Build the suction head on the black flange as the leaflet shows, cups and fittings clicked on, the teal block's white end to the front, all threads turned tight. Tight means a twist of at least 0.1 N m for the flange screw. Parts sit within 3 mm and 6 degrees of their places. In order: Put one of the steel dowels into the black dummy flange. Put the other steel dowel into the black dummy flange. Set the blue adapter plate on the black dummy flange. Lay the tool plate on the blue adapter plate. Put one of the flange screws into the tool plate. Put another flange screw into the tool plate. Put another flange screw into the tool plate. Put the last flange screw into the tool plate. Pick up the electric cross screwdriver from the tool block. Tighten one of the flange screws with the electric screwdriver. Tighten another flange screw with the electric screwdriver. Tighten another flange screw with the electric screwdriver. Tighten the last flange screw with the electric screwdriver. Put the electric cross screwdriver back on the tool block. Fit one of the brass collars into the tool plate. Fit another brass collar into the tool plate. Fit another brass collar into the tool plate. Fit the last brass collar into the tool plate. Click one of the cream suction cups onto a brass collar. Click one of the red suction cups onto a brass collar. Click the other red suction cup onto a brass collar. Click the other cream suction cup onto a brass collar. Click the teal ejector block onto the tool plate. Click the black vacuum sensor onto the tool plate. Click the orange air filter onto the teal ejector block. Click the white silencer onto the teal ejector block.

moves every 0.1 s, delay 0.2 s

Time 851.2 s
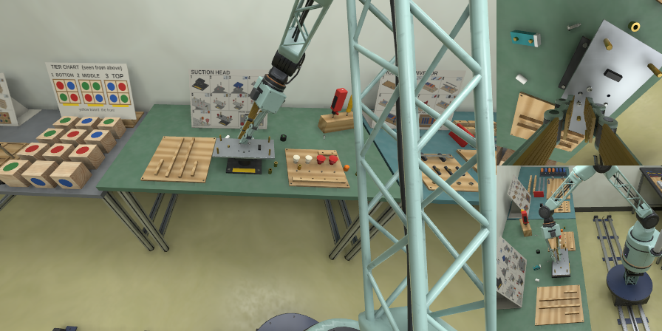C547 R496643421455588486525497403022e542488347

R505498505487525492500
R505498506487528491500
R505498505487530491500
R505497505487530491500
R505498506488530490500
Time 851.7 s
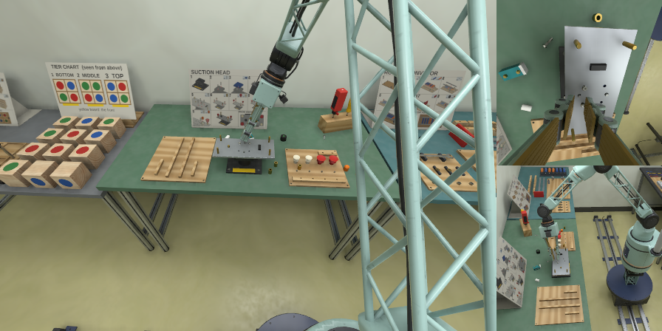C547 R498642424461591486477475406022e541488347

R505499506488531490500
R505498505489531491500
R506498506490531491500
R505498505490531491500
R505499505491532491500
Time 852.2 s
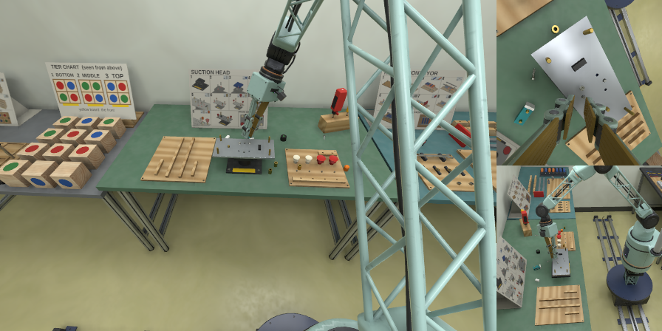C547 R501640427469594486422466447022e539488347

R505500505491532491500
R506498505492532491500
R505500506492532491500
R505499505493532491500
R505500506493532491500
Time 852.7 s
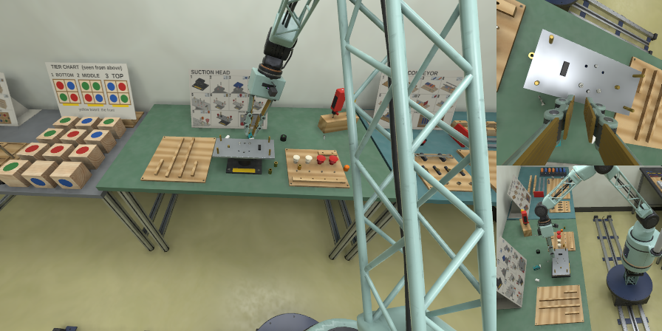C547 R504640430476596487403476506022e538489347

R505500505494532492500
R505501506495532492500
R505500505495533492500
R506500506495533492500
R506501506496533492500
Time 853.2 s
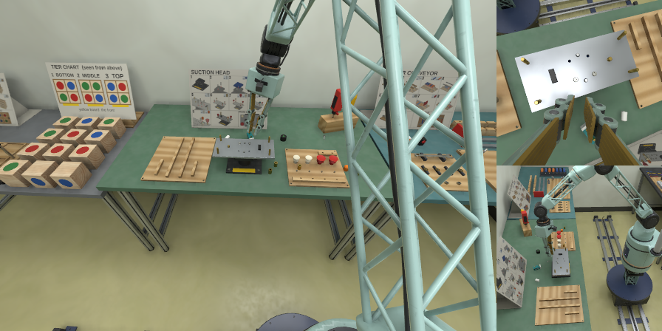C547 R507640433482598489419492558022e536489347

R505502506497533492503
R505502505497533492500
R505502505498533493500
R505502505499533493500
R505502505499533493500
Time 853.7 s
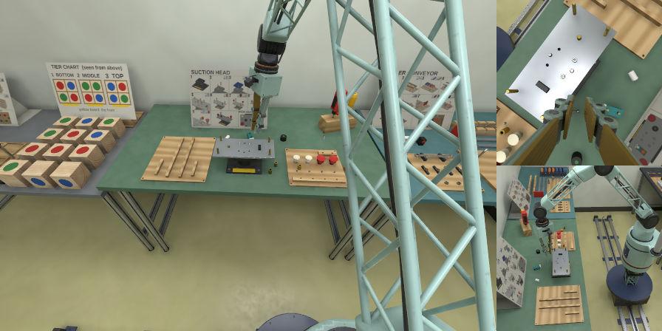C547 R510641436489599492474506596025e535490347

R505502505499533494500
R506502506500533494500
R506502506500533494500
R505502506501533494500
R505503505502533494500
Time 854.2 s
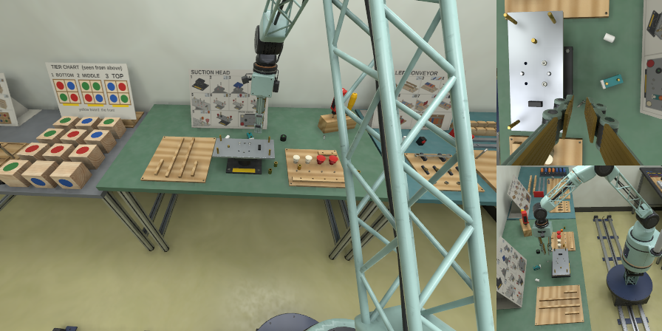C547 R513642439495600494530507595025e534490348

R505504505502533495500
R505520505502529496500
R504537504502523497500
R502544502501513498500
R501539500
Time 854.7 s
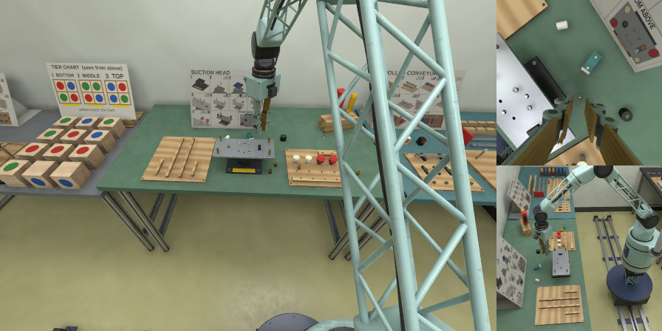C547 R515653441501600497578501563025e532494351

R500529500
R500518500
R500507500
R500502499
hold
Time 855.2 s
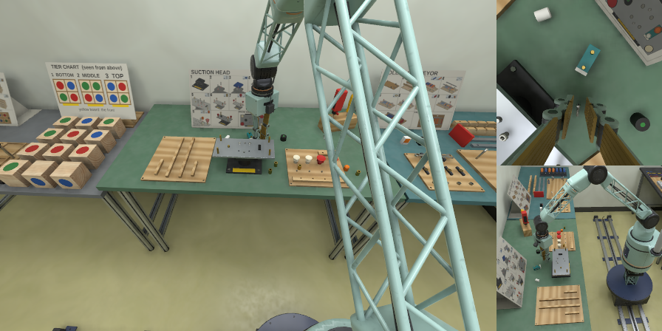C547 R515664441502600497578500562025e530501357

hold
R498502502500498500500
R496504504500496500500
R496510503500495500500
R499514500501496500500
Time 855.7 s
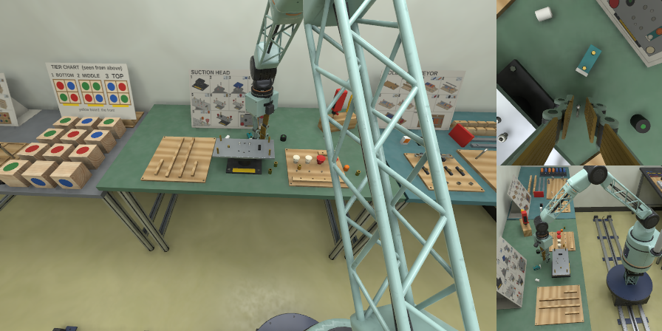C547 R514665442502600498576500564025e530501358

R501513498501498500500
R502509497
R502504498
hold
hold
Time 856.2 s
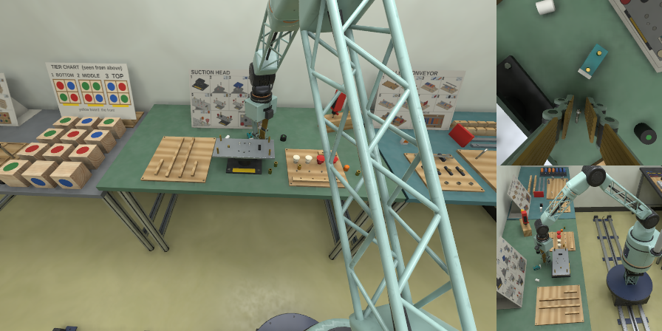C547 R515670441502600498574500567025e529504359

R500500500500500500476
R500500500
hold
hold
hold
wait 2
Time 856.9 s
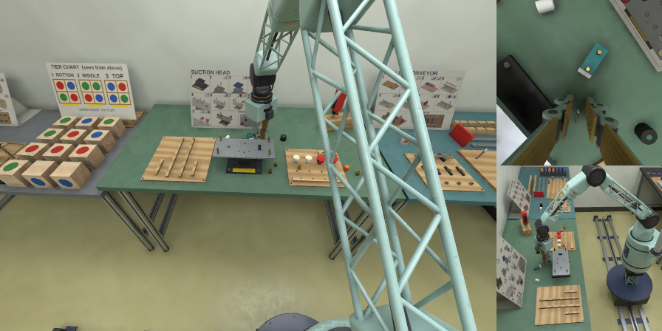C547 R515670441502600498574500567017e529504359

hold
hold
hold
R498495502
R496490504
R494482506
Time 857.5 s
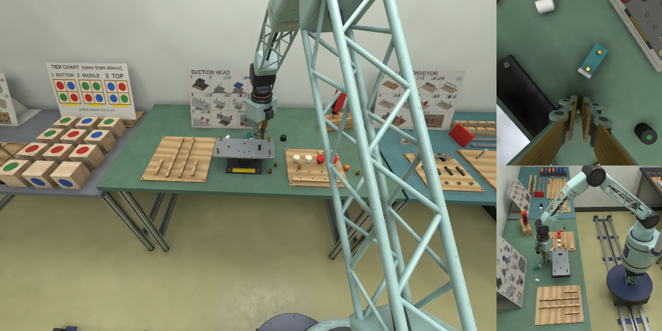C547 R514669442502600499574500567010e529503359

R493478507
R495474505
R498473502
R500464500500499500500
R500455499499497499500
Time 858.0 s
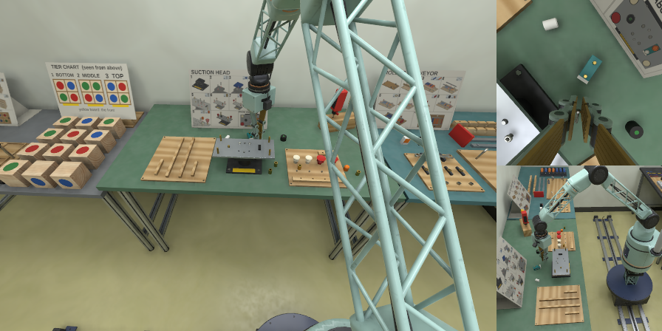C547 R512658444502600499574500567010e529499355

R499454496495486497500
R497462493492475494500
R496477490490469492500
R496489489489467491500
R496497490488466491500
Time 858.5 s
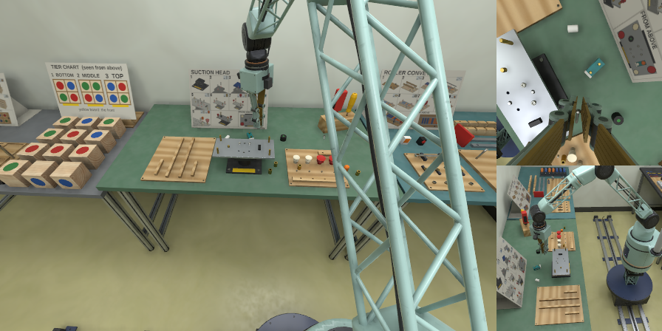C547 R511636441511599492544502590010e527492349

R496499489487466491500
R496500489487467492500
R497499489487467492500
R497499489486467492500
R496499489486467492500
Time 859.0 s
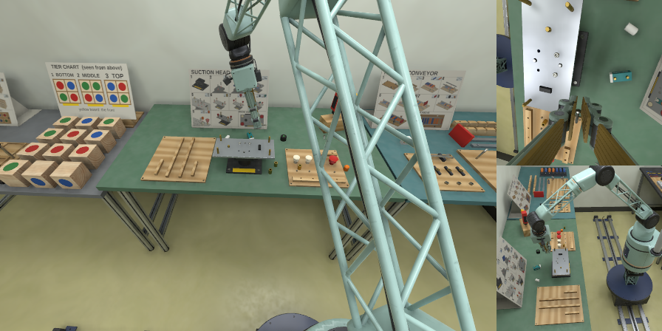C547 R509635436529594484491519598010e516498351

R496500489485468492500
R496499489484469491500
R496500490484469491500
R496500490483469491500
R496499489483470491500
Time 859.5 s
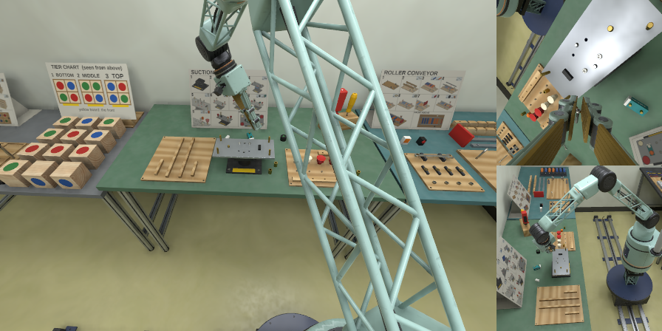C547 R507634430551585484444547568010e504502350

R496500490483471491500
R496500489482471491500
R496500489481471490500
R496500489481472489500
R496500490481473489500
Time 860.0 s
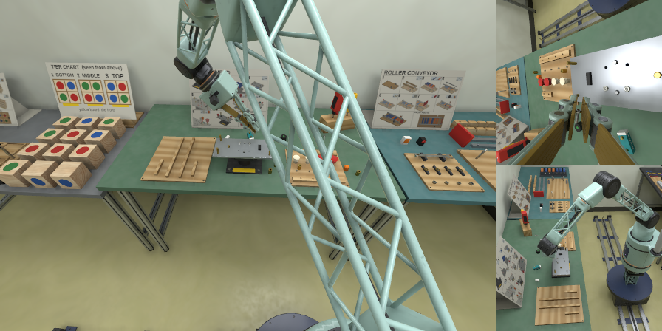C547 R505634424571570494431572505010e492505347

R496501490481474489500
R496501490481475488500
R495501489481475487500
R495501489481476487500
R496501489481477486500
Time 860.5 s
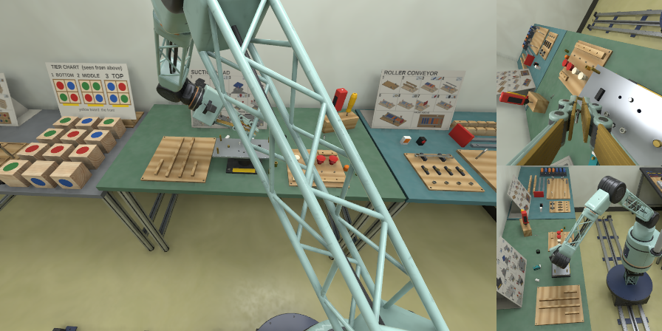C547 R503634418584553510458576450010e481506342

R496502490480477486500
R496502490480478485500
R496501490481479484500
R495501490481480483500
R495501490482480483500
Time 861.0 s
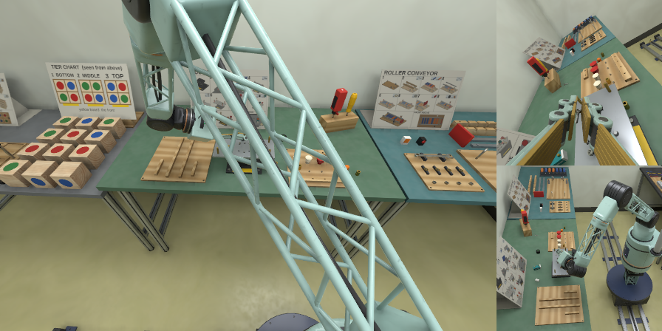C547 R501635414588538528501559419010e471508335

R495502490482481482500
R496502489483481481500
R496502490483482481500
R497502490485484481500
R497505493488488484500
